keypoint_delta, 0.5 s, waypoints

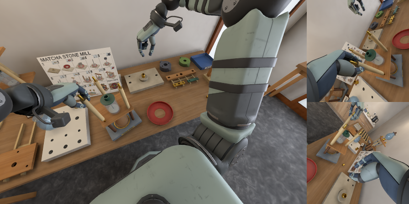R -30 269 428, 0 100 0, -96 0 -26, 10, tips 13 23 105, 13 55 105, 5 36 62, -8 34 55. L -228 285 174, -1 100 5, -4 5 -100, 11, tips 13 -36 104, 18 -61 107, 4 -57 107, -8 -34 55. Base. Head -32 57. Camera 630, 0 84 54, 100 0 0

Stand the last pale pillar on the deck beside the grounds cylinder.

R500500500496500499505500501t501500500i500499500m500500500r500500499 L502511495496500516496500494t500492497i500505499m500504499r500500500 B500500500 E501500
